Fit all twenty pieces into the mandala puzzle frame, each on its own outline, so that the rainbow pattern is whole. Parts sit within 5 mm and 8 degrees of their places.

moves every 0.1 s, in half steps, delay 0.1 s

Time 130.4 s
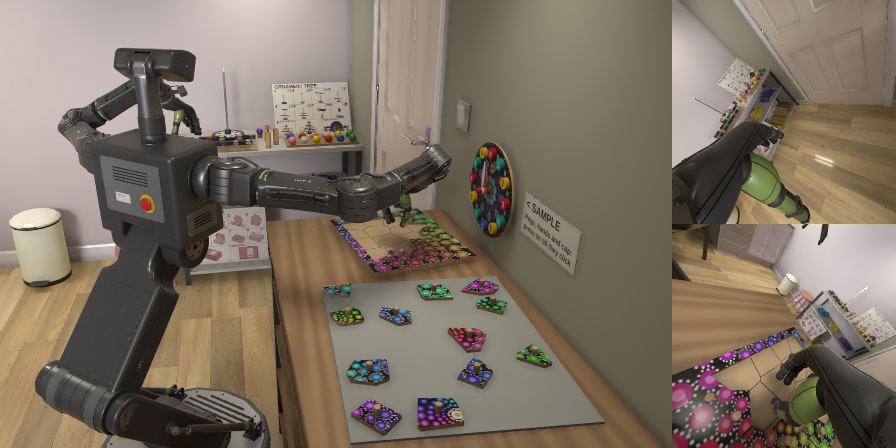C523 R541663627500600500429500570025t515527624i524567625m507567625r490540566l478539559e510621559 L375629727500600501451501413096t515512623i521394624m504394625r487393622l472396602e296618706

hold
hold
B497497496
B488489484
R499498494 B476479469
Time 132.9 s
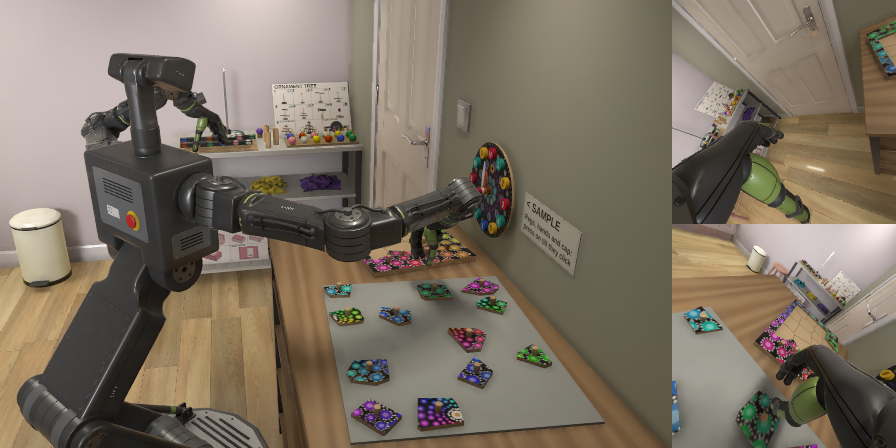C523 R557665573499600500468500595025t515527624i524567625m507567625r490540566l478539559e505622514 L400629700500600501436501423096t515512623i521394624m504394625r487393622l472396602e318618694

R588508501500568497500
R588506501500568497500
R587506502500566497500
R580506500500562497500
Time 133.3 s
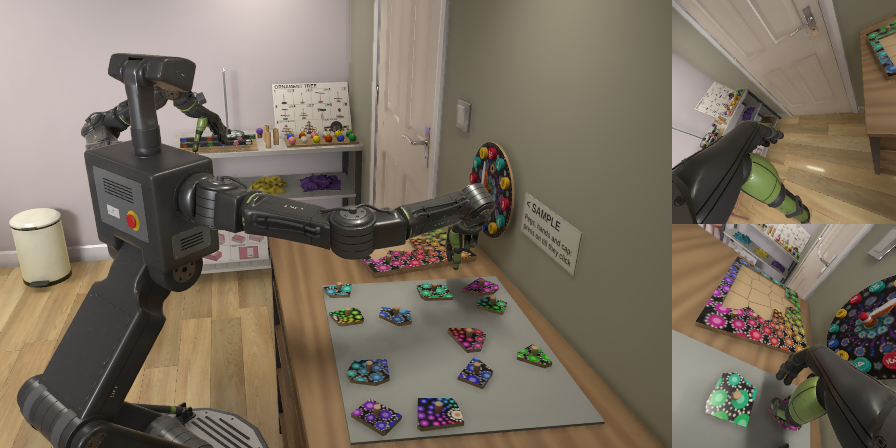C523 R574667574499600500512500599025t515527624i524567625m507567625r490540566l478539559e506622518 L400629700500600501436501423096t515512623i521394624m504394625r487393622l472396602e318618694

R568506501500552497500
R552506500500540497500
R534504500500528497500
R519504501501516498500
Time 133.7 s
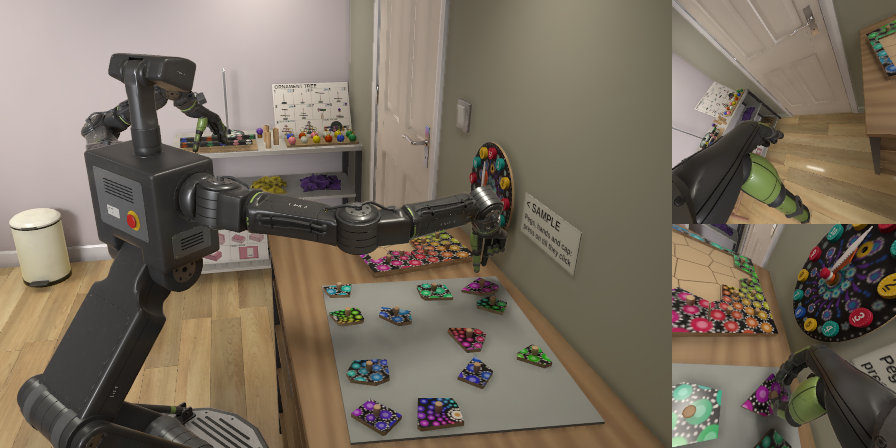C523 R588669574500600500545500589025t515527624i524567625m507567625r490540566l478539559e509623524 L401629701500600501436501423096t515512623i521394624m504394625r487393622l472396602e318618694

R507504500500508500500
R500504500
R497502500
hold
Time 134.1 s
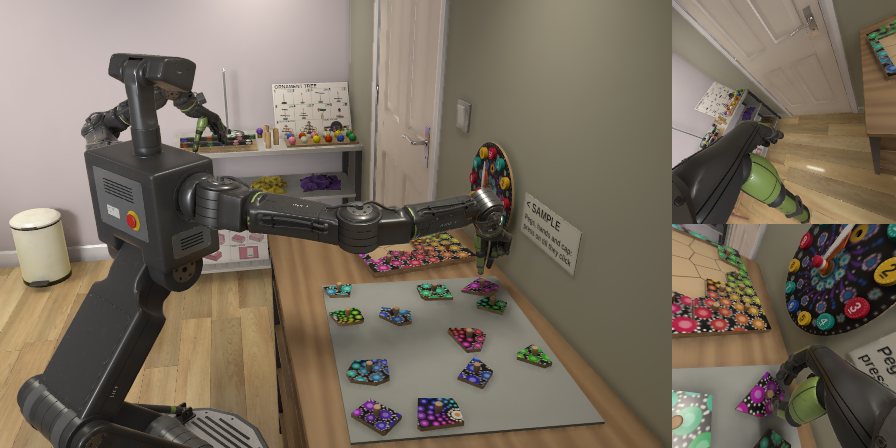C523 R590670574500600500550500586025t515527624i524567625m507567625r490540566l478539559e510624526 L400629700500600501436501423096t515512623i521394624m504394625r487393622l472396602e318618694

hold
hold
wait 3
R498508499
R497520498
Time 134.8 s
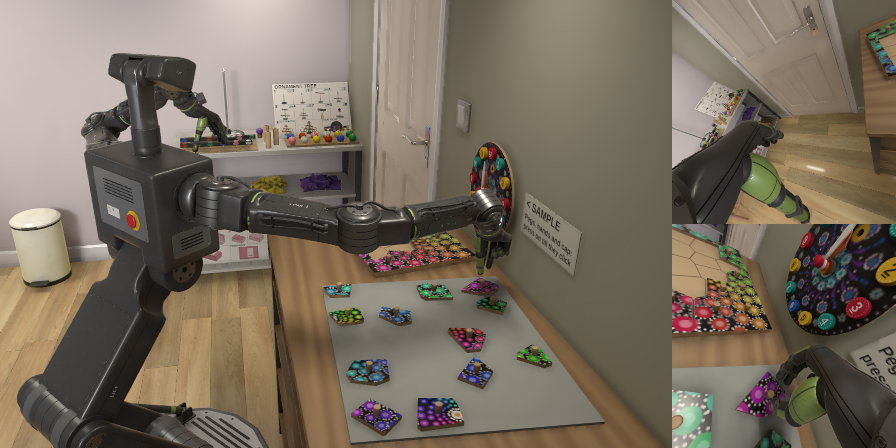C523 R590671574500600500550500587025t515527624i524567625m507567625r490540566l478539559e510624526 L400629700500600501436501423096t515512623i521394624m504394625r487393622l472396602e318618694

R497530498
R497536498e500506500
R498530499
R498520499
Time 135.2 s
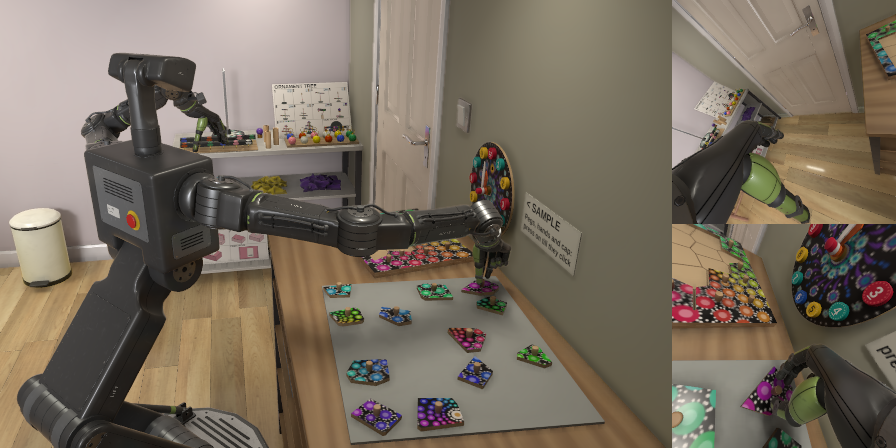C523 R589678574500600500550500587025t515527624i524567625m507567625r490540566l478539559e510625526 L401629700500600501436501423096t515512623i521394624m504394625r487393622l472396602e318618694

R497510500
hold
hold
hold
Rt500510500i500489500m500489500
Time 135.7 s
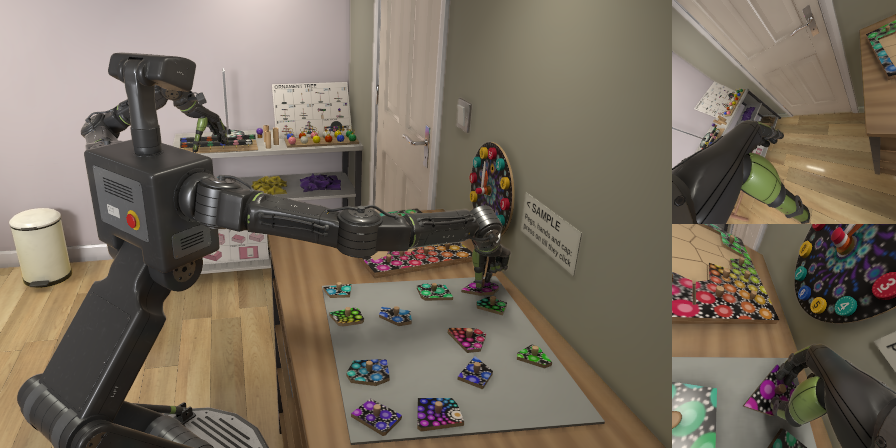C523 R590680574500600500550500587025t515527624i524567625m507567625r490540566l478539559e510626527 L400629700500600501436501423096t515512623i521394624m504394625r487393622l472396602e318618694

Rt500503500i500499500m500498500
Rt500503500i500497500m500497500
Rt500504500i500495500m500495500
Rt500504500i500496500m500495500
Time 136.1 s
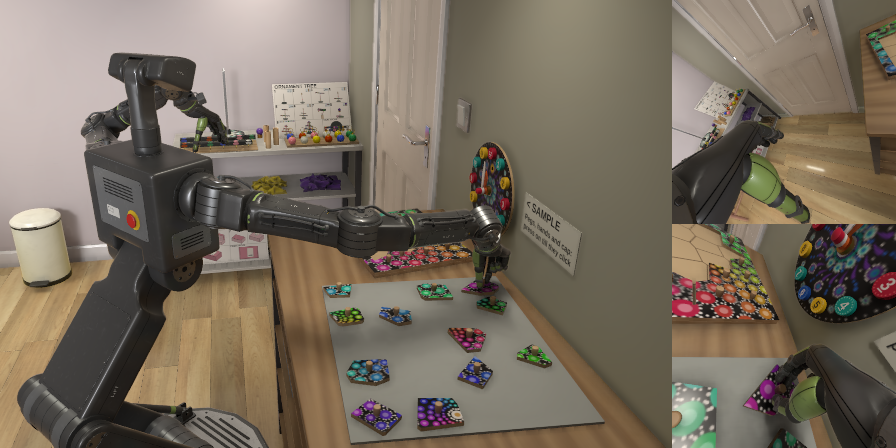C523 R590680574500600500550500587014t515532624i524561625m507561626r490540566l478539559e510626527 L400629700500600501436501423096t515512623i521394624m504394625r487393622l472396602e318618694

Rt500504500i500495500m500495500
Rt500502499m499498499
Rt500504499r500500498l500500498
R498490499t500505499i499498499m500497499r500500497
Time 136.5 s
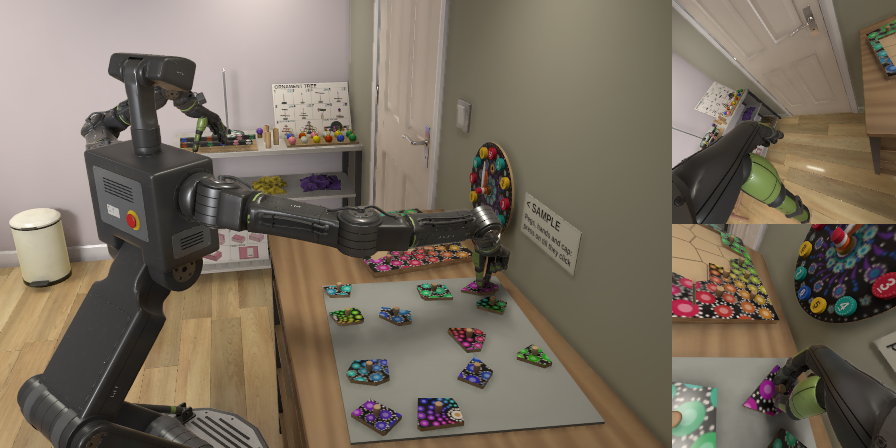C523 R590680574500600500550500587008t515535624i524557626m506558625r490540566l478539559e510626527 L400629700500600501436501423096t515512623i521394624m504394625r487393622l472396602e318618694

R498480499l501500497
R493468503500498500500i499498499r499500497l501501498
R486456510501494498500r499501498
R471454521500486500500
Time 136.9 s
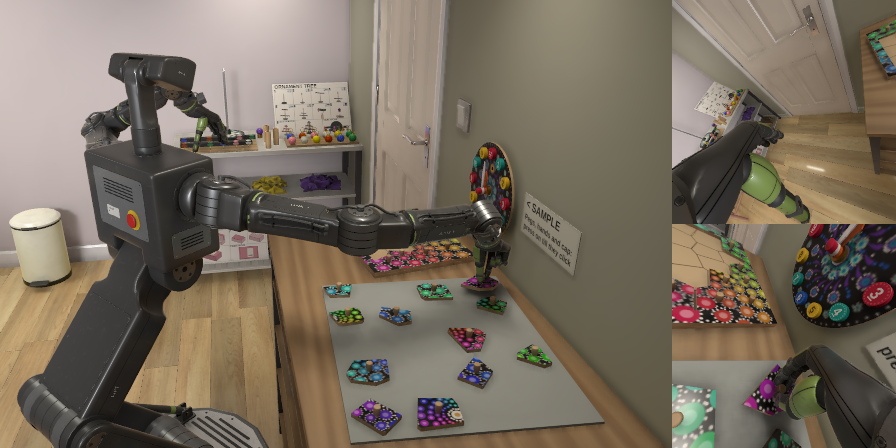C523 R589676574500600500549500587006t515536624i524557625m507557626r490540562l479540556e510625526 L401629700500600501436501423096t515512623i521394624m504394625r487393622l472396602e318618694

R454460534500478500500l500500499
R438472549500470500500
R422482562500462500500
R410490571500456500500
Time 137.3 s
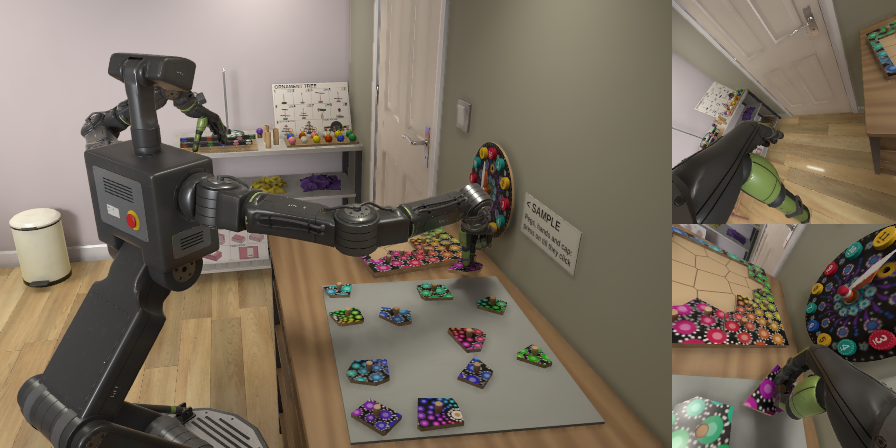C523 R576669584500600500528500596006t515536624i524557625m507557626r490541561l479540555e508623522 L400629700500600501436501423096t515512623i521394624m504394625r487393622l472396602e318618694

R408494572500454500500e501496498
R408496572502454501500r500500499
R406496574502454501500t500505498m499497498
R406498574500454500500l500500499
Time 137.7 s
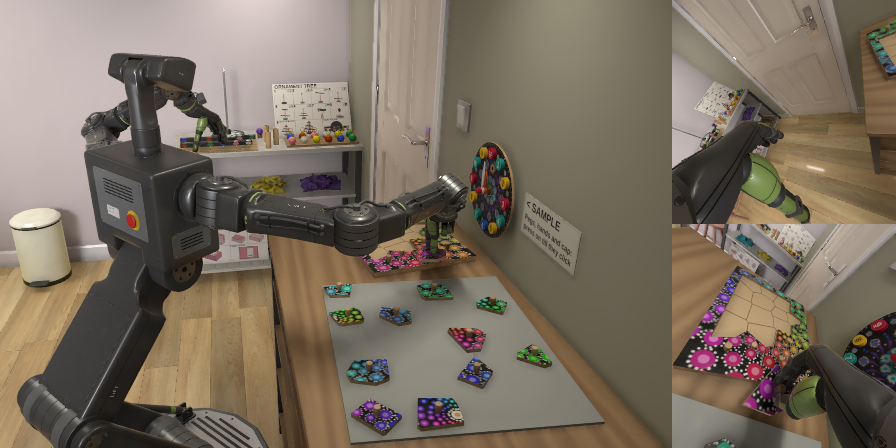C523 R559668598501600500499500600006t515536624i524557625m507557626r490541561l478540555e508623522 L400629701500600501436501423096t515512623i521394624m504394625r487393622l472396602e318618694

R408498572499454502500r500501499
R412498570500456503500t500504499m500498499
R416498568502456501500t499503499e513502544
R424502559500462500500e512500542
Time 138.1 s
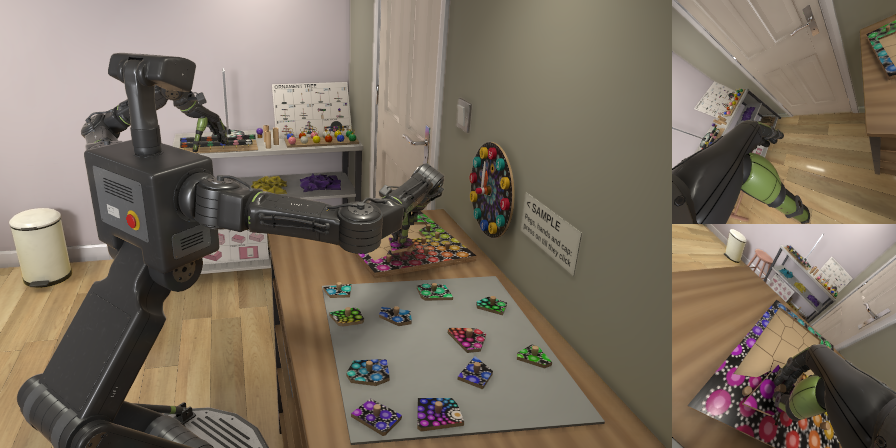C523 R540668613500600500466500594006t515536624i524557625m506557625r490542560l478540554e510625528 L400629701500600501436501423096t515512623i521394624m504394625r487393622l472396602e318618694

R437504548500470500500l501500501e510502539
R455512532502478501500t500504499r500500501
R472516522502486501500
R486522510500494500500
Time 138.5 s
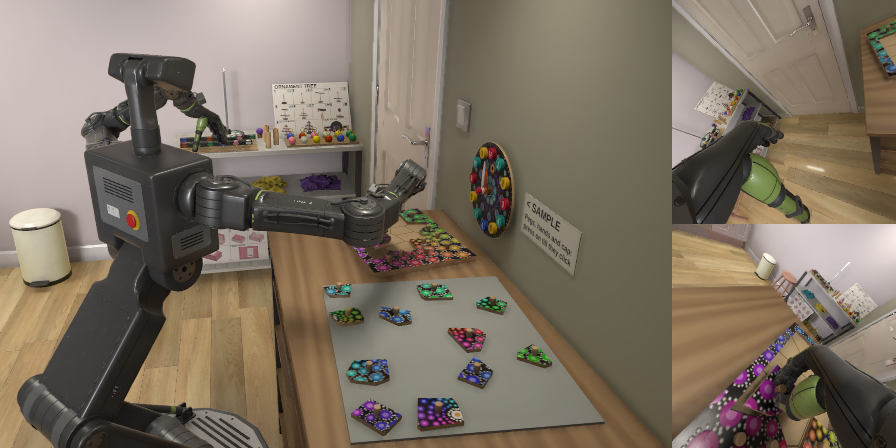C523 R528670623500600500447500585006t515535624i524557625m506557625r490542560l479540555e512625536 L400629701500600501436501423096t515512623i521394624m504394625r487393622l472396602e318618694

R494524501500498500500
R498520499
hold
hold
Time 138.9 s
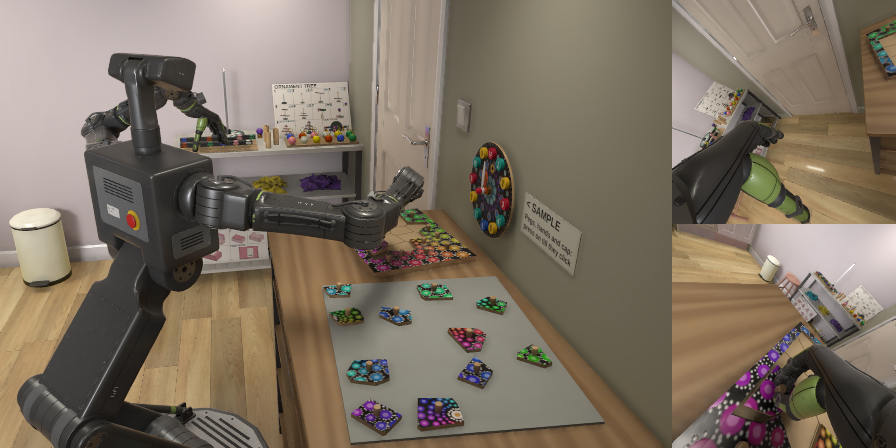C523 R527675623500600500445500584006t515536624i524557625m506557625r490542561l479540555e512627537 L400629701500600501436501423096t515512623i521394624m504394625r487393622l472396602e318618694

hold
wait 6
R500498497
hold
hold
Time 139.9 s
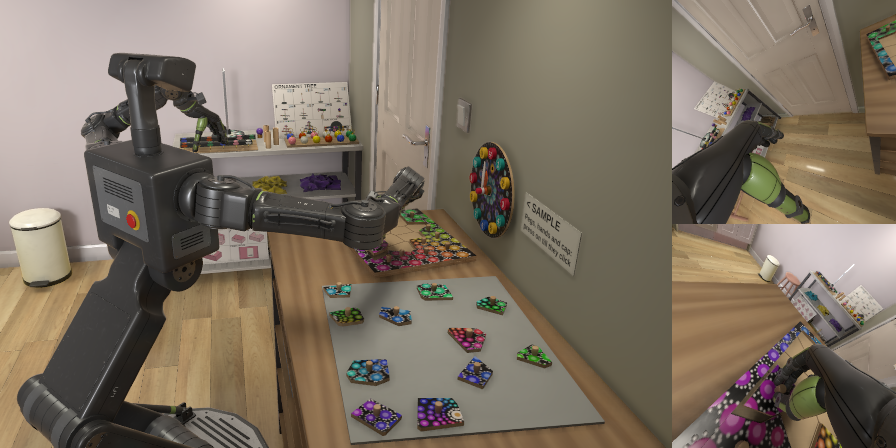C523 R527675623500600500445500584006t515536624i524557625m506557625r490542561l479540555e512627537 L400629701500600501436501423096t515512623i521394624m504394625r487393622l472396602e318618694

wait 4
R497500500500498500500
R496502502
R497506500
R498508499
R498510499
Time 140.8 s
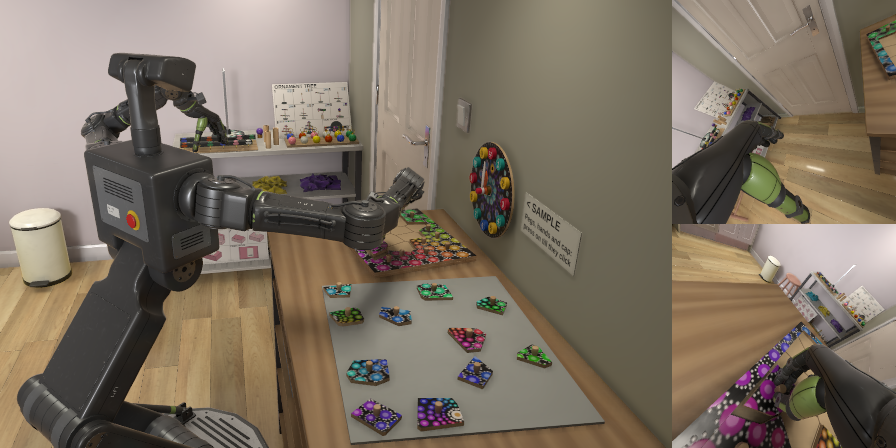C523 R527677624500600500445500583006t515536624i524557625m506557625r490542561l479540555e512628538 L400629701500600501436501423096t515512623i521394624m504394625r487393622l472396602e318618694

R497508498
R497506493
R499502487
R499500484
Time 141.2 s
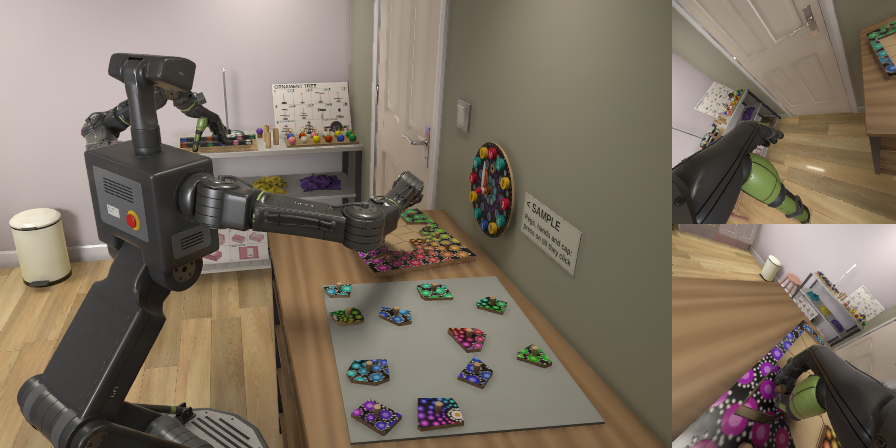C523 R527679623500600500445500583006t515536624i524557625m506557625r490542561l479540555e512628537 L400629701500600501436501423096t515512623i521394624m504394625r487393622l472396602e318618694

R499498484
R499498487
R499500492
hold
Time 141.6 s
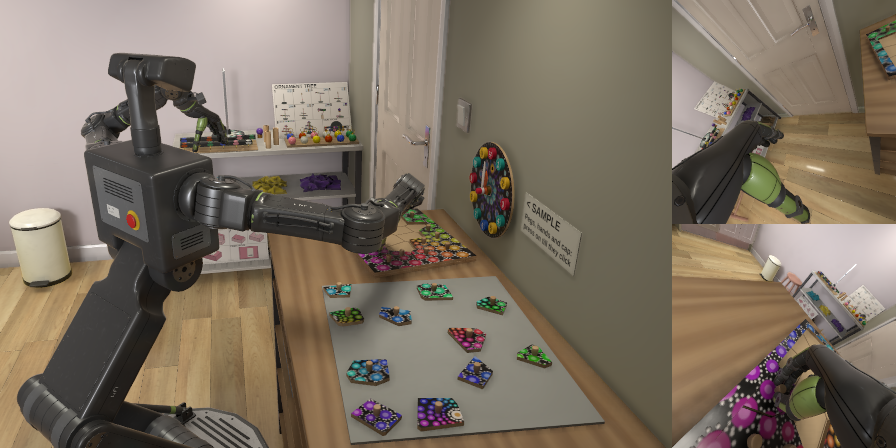C523 R527679620500600500445500583006t515536624i524557625m506557625r490542561l479540555e512628535 L400629701500600501436501423096t515512623i521394624m504394625r487393622l472396602e318618694

R498500499
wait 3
Rt499503499i500499500m500499500
Rt500501500
Rt500499500i500501500m500501500
Rt500497500i500503500m500503500
Rt500495500i500506500m500506500
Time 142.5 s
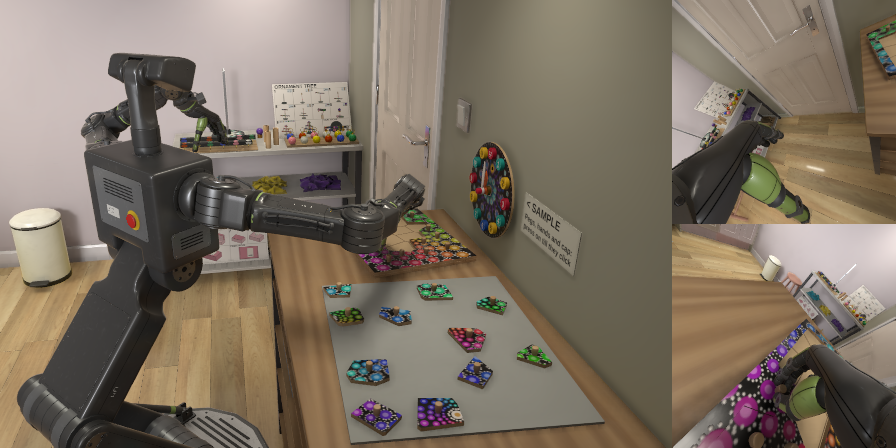C523 R527679620500600500445500583007t514535624i524557625m506557625r490542561l479540555e512628534 L400629701500600501436501423096t515512623i521394624m504394625r487393622l472396602e318618694

Rt500492500i500509500m500510500r500500502l500500502
R498498499t501494500m500507500
Ri500504500r500500502
R498496499r500500502l500500502
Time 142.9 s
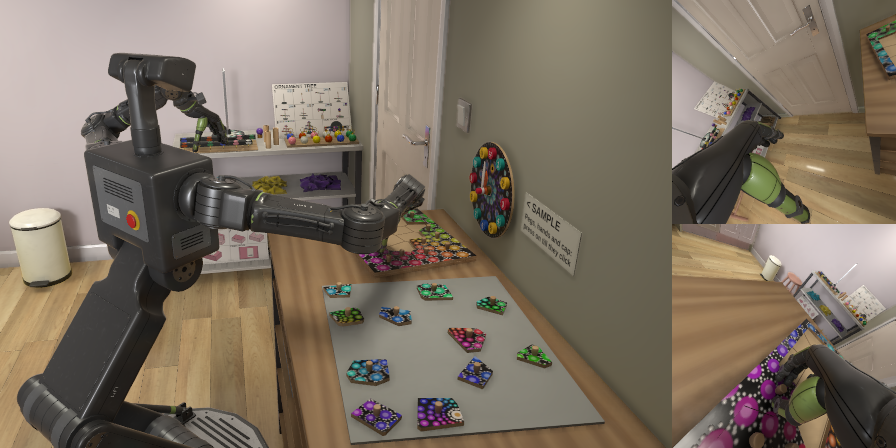C523 R527679620500600500445500583023t514528624i524566625m506567625r490542562l479540556e512628534 L400629701500600501436501423096t515512623i521394624m504394625r487393622l472396602e318618694

R498488499
R500476497
R505464489500506500500r500499501l500500501
R511456478500514500500
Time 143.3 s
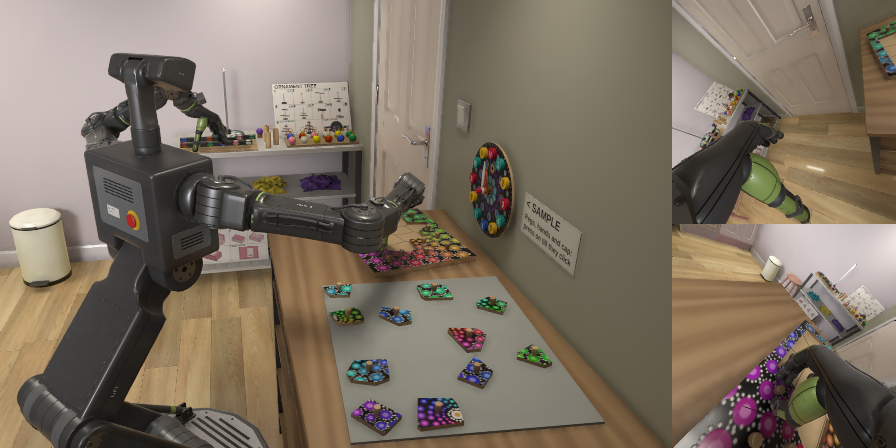C523 R527676620500600500445500583025t515527624i524567625m506567625r490542564l478540558e511627533 L400629701500600501436501423096t515512623i521394624m504394625r487393622l472396602e318618694

R522460459500526500500r500499501
R535468439500538500500r500499501l501499501
R550478418500552500500
R559488402500564500500
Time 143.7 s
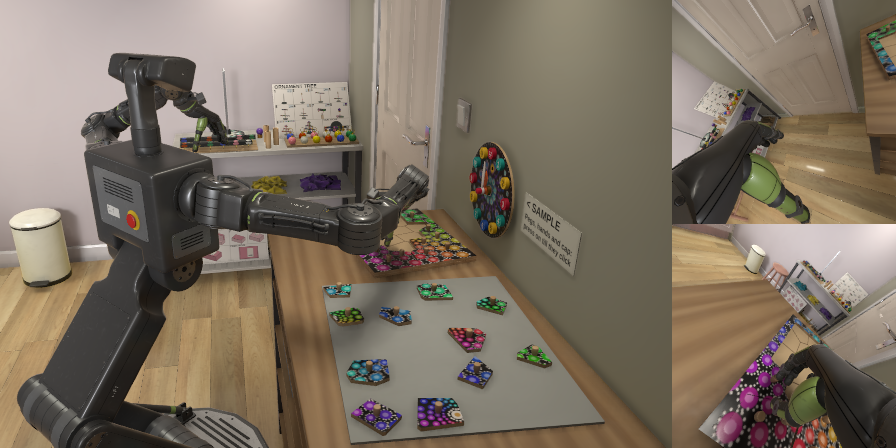C523 R532670612500600500461500592025t515527624i524567625m506567625r490541565l478540559e509625525 L400629701500600500436501423096t515512623i521394624m504394625r487393622l472396602e318618694

R562494395501568498500
R562496395501568498500 L498498499
R561498396500568500500
R561498396498568499500
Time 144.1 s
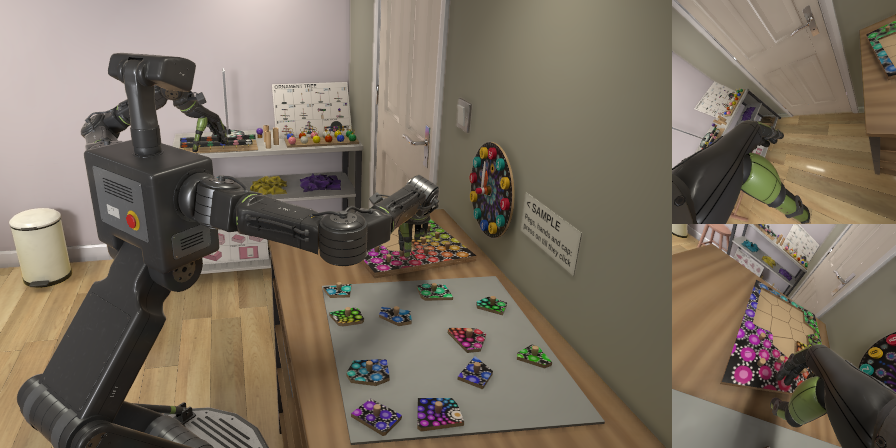C523 R546668590500600501509499600025t515527624i524567625m506567625r490540566l479539560e500621507 L400629700500600501436501423096t515512623i521394624m504394625r487393622l472396602e318618694

R562498395498568499500
R563498397500568500500e468494463
R564498396500568500500e473498469
R564496396498570499500
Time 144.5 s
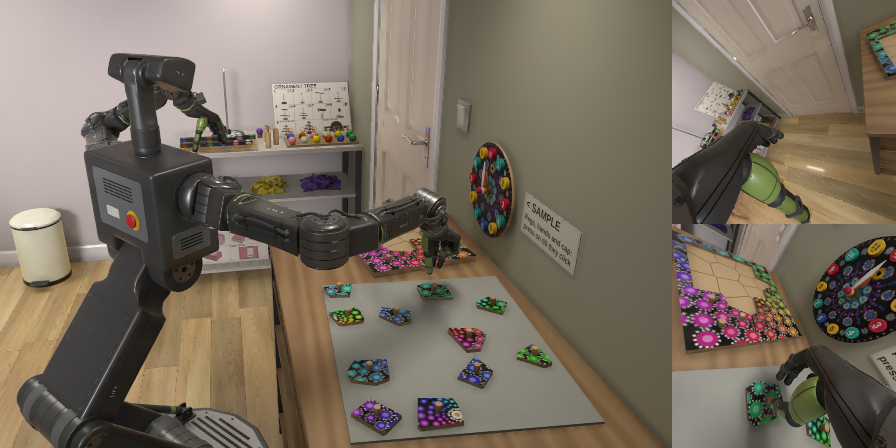C523 R561668565500600501562500579025t515527624i524567625m506567625r490540566l479539560e491618495 L400629700500600501436501423096t515512623i521394624m504394625r487393622l472396602e319619694

R564496396498570499500
R561500396498568499500
R562498395498568499500
R563496397498568499500
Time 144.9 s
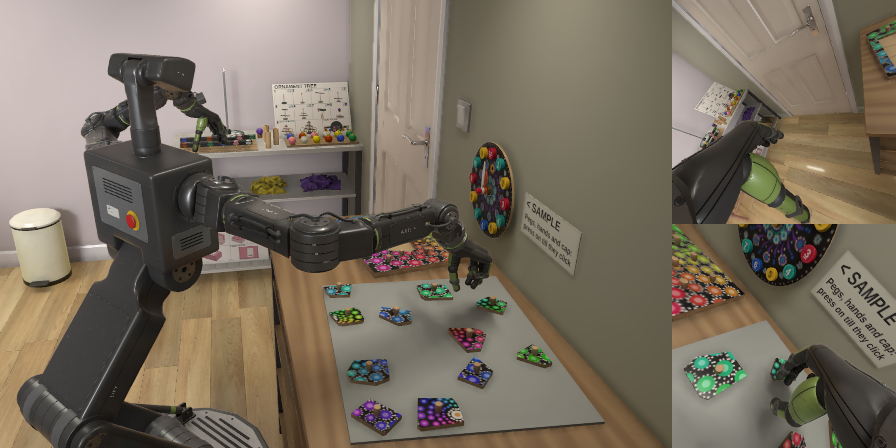C523 R574668545500600501590500544025t515527624i524567625m506567625r490540566l479539560e489617493 L400629700500600501436501423096t515512623i521394624m504394625r487393622l472396602e318618694

R562498399498568499500
R562498399498568499500
R560498405500566500500
R556498410500562500500
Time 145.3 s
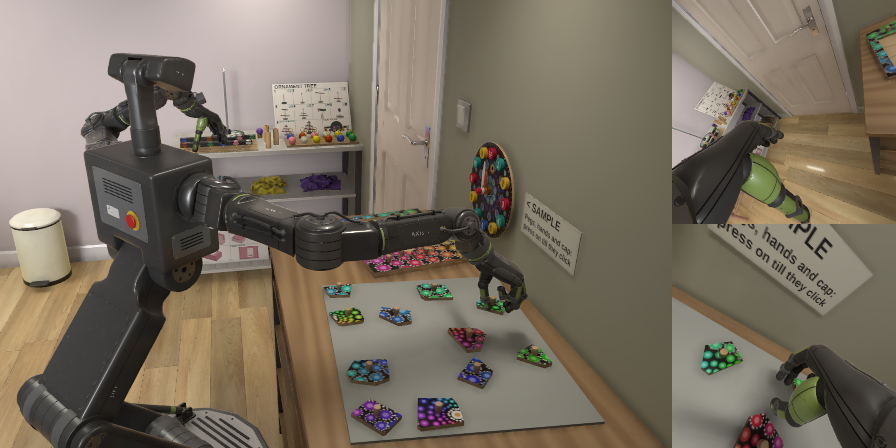C523 R588668523500600501600500495025t515527624i524567625m506567625r490540566l479539560e492617496 L400629700500600501436501423096t515512623i521394624m504394625r487393622l472396602e318618694

R546500427498552499500
R536500442497540500500
R524502463497526500500
R514506480498516499500
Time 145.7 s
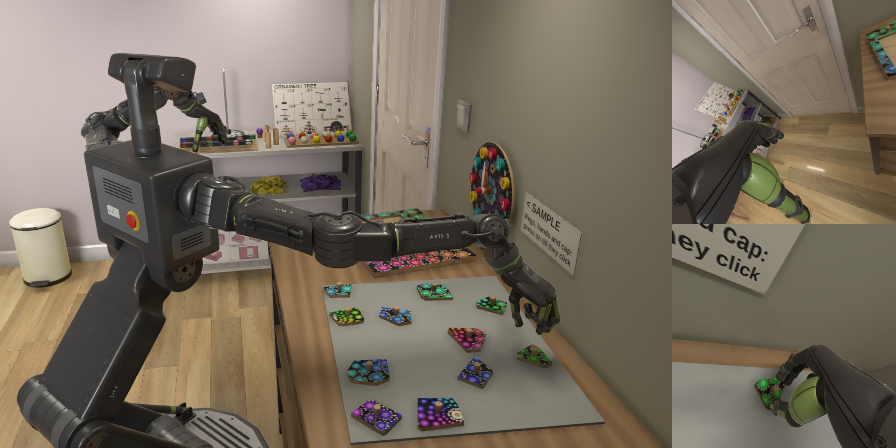C523 R599668506500600501590500457025t515527624i524567625m506567625r490540566l479539560e500621506 L400629700500600501436501423096t515512623i521394624m504394625r487393622l472396602e318618694

R506506492498508499500
R500506497
hold
hold
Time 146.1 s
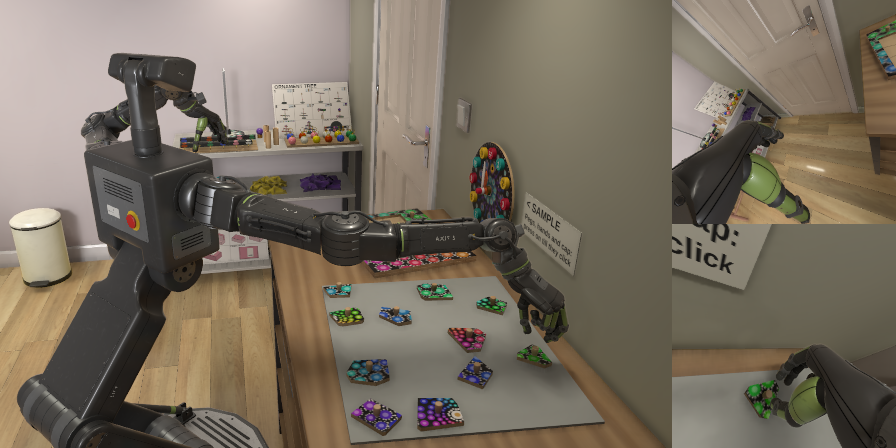C523 R601670503500600500587500450025t515527624i524567625m506567625r490540566l479539560e502622510 L400629700500600501436501423096t515512623i521394624m504394625r487393622l472396602e318618694

hold
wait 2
R497496505
hold
hold
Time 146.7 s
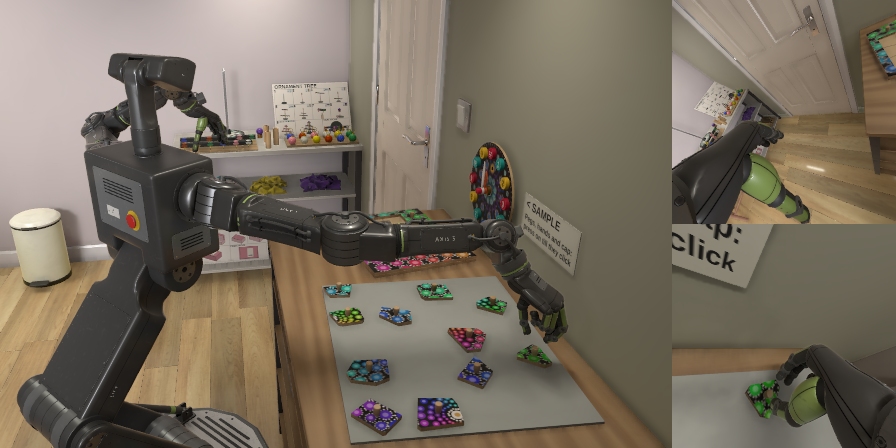C523 R601670503500600500587500450025t515527624i524567625m506567625r490540566l479539560e502622510 L400629700500600501436501423096t515512623i521394624m504394625r487393622l472396602e318618694

hold
hold
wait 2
R498508499
R498522499
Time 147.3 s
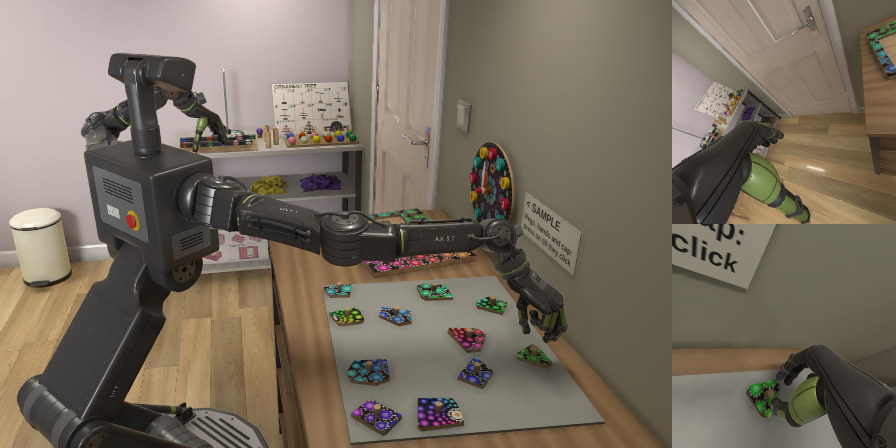C523 R601671503500600500587500450025t515527624i524567625m506567625r490540566l479539560e502622510 L400629700500600501436501423096t515512623i521394624m504394625r487393622l472396602e318618694

R498532499
R498536499
R497530500
R497520500
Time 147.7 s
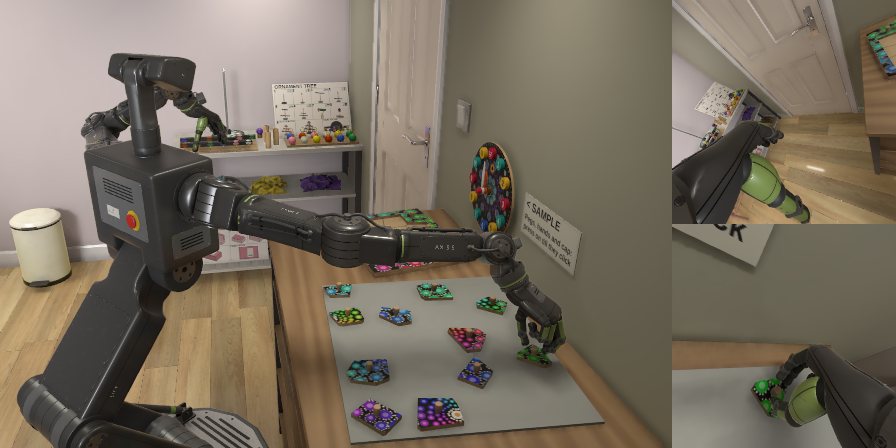C523 R601679503500600500587500450025t515527624i524567625m506567625r490540566l479539560e503624511 L400629700500600501436501423096t515512623i521394624m504394625r487393622l472396602e318618694

R497508500
hold
hold
Rt500505500i500495500m500494500
Rt500502500i500498500m500499500
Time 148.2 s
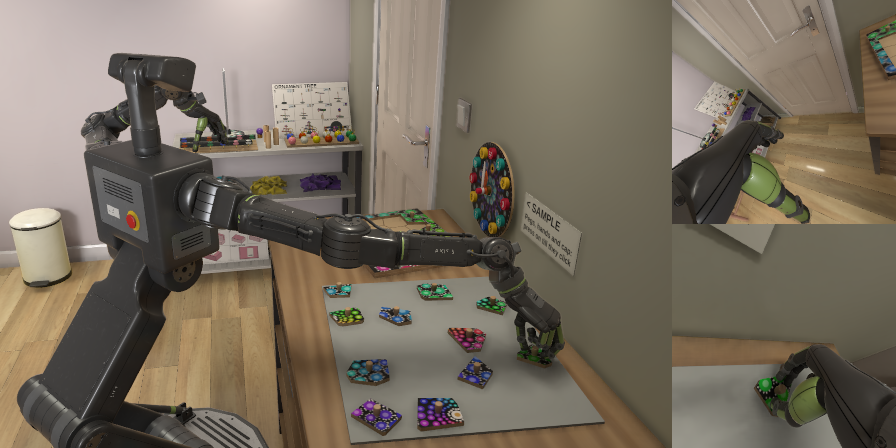C523 R601680503500600500587500450025t515527624i524567625m506567625r490540566l479539560e503624511 L400629700500600501436501423096t515512623i521394624m504394625r487393622l472396602e318618694

Rt500505499i500498499m500498499r500500498l500500498
Rt500503500i500495500m500495500r500500501l500501500
Ri500496500m500496500r500500501l500500501
Rt500502501m500496501l500500501
Rt500503500i500496500m500496500
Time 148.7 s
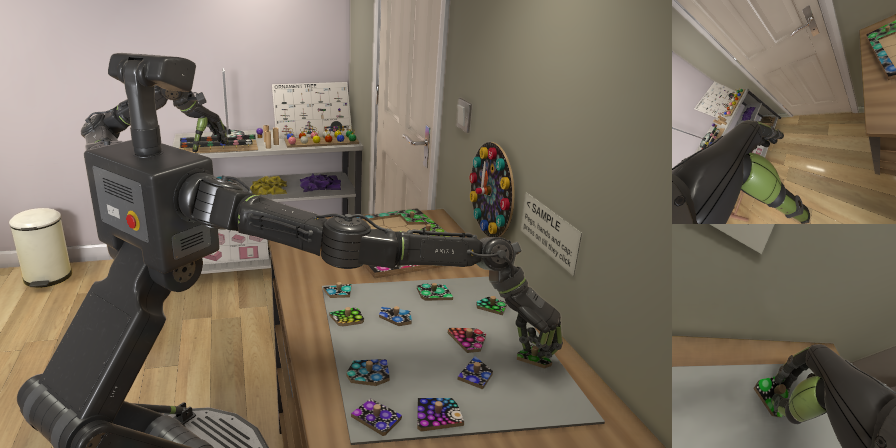C523 R601680503500600500587500450013t515532624i524560625m506561625r490540566l479539560e503624511 L400629700500600501436501423096t515512623i521394624m504394625r487393622l472396602e318618694

R497498500t500504500
Rt500502499i499500500m500499499
Rt500506498i499499499m500498499r500500498l500500498
R498496499r500500497l501500497
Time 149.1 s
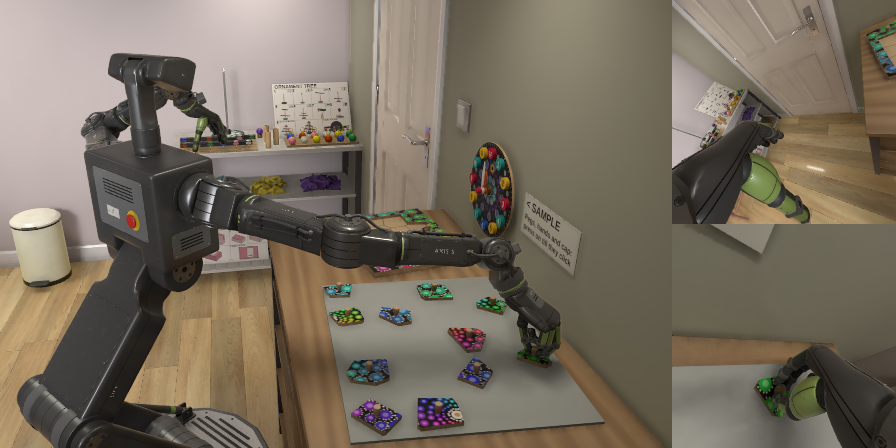C523 R601681503500600500587500450008t515535624i523558625m506558625r490540566l478539560e503624511 L400629700500600501436501423096t515512623i521394624m504394625r487393622l472396602e318618694

R498486499t500504499i500498499m500497499r500500497
R498472503r500500497l501501497
R495458511500498500500r500500497
R490452525500494500500l500500498
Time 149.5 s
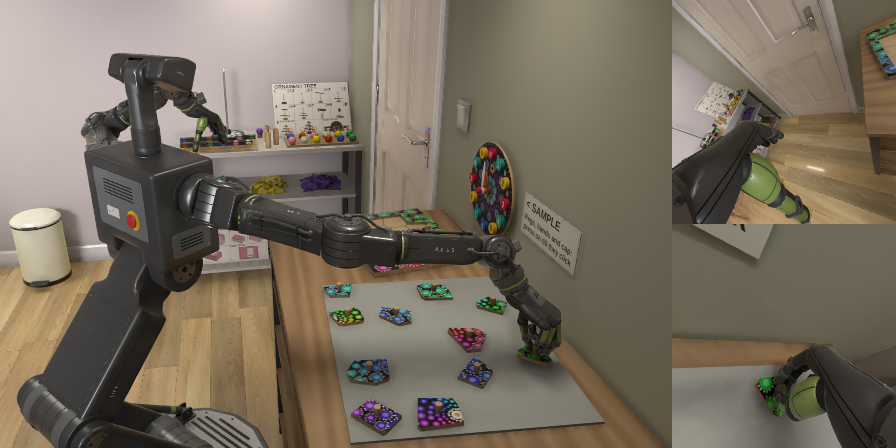C523 R601677503500600500587500450007t515536624i523558625m506557625r490540562l479540556e502623510 L401629700500600501436501423096t515512623i521394624m504394625r487393622l472396602e318618694

R487456547500488500500r500501498l500501498
R482466571500482500500
R475478595500476500500
R472486612500472500500r500501499
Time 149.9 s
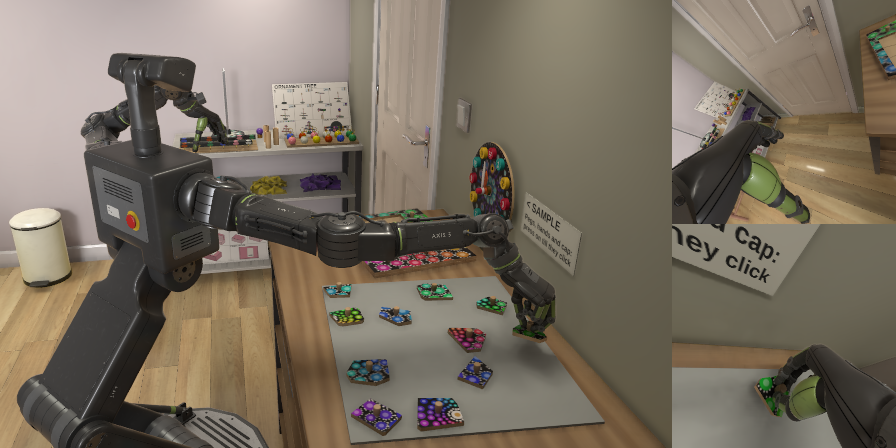C523 R598670512500600500591500457007t515536624i523558625m506557625r490541560l479541554e500621507 L400629700500600501436501423096t515512623i521394624m504394625r487393622l472396602e318618694

R469492620502470501500
R468498622502470501500
R468500622500470500500
R468498625500468500500
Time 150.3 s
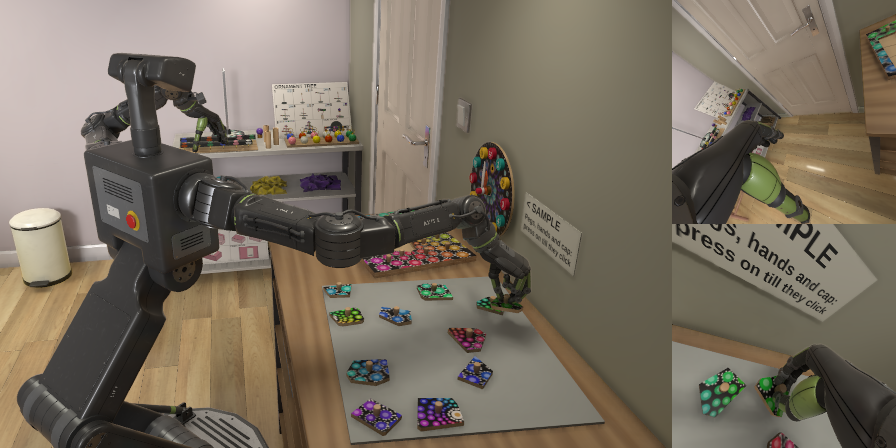C523 R592668537500600500597500478007t515536624i523558625m506557625r490541559l479541554e500621506 L400629700500600501436501423096t515512623i521394624m504394625r487393622l472396602e318618694

R470496623502468501500
R470496623502470501500e521504532
R468496622500470500500e522502538
R468496622500470500500e523504543
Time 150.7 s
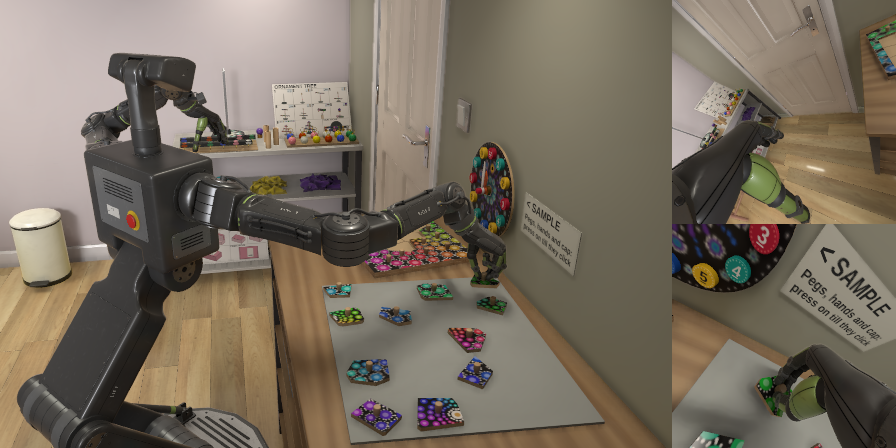C523 R585668564500600500600500501007t515536624i523558625m506557625r490541559l479541554e503623512 L401629700500600501436501423096t515512623i521394624m504394625r487393622l472396602e318618694

R468498622500468500500
R469496620502468501500
R468496622502470501500
R469498620501470498500
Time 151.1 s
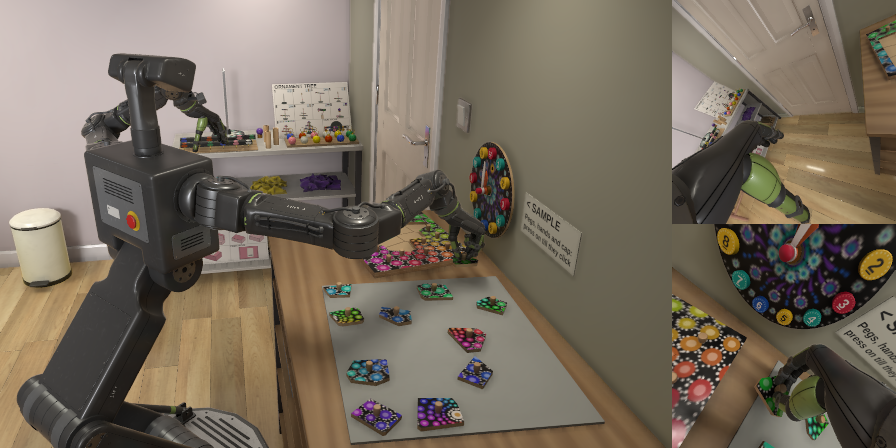C523 R579668590500600500597500524007t515536624i523558625m506557625r490541559l479541554e508624523 L400629700500600501436501423096t515512623i521394624m504394625r487393622l472396602e319618694

R467498619501470498500
R467498619500470500500
R468496622500470500500e513502585
R469496620503470500500e509498585
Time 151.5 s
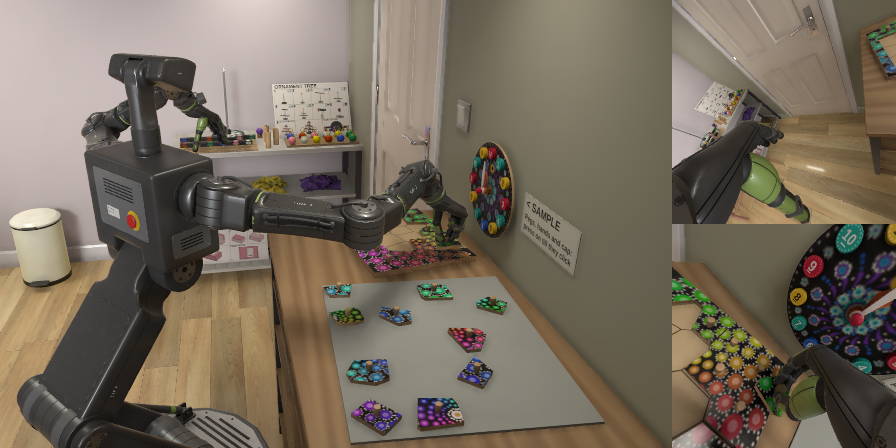C523 R572668616500600500589500545007t515536624i523558625m506557625r490541559l479541554e512627538 L400629700500600501436501423096t515512623i521394624m504394625r487393622l472396602e319618694

R469496620503470500500
R469498617500470500500
R468496615500470500500
R471498607501472498500
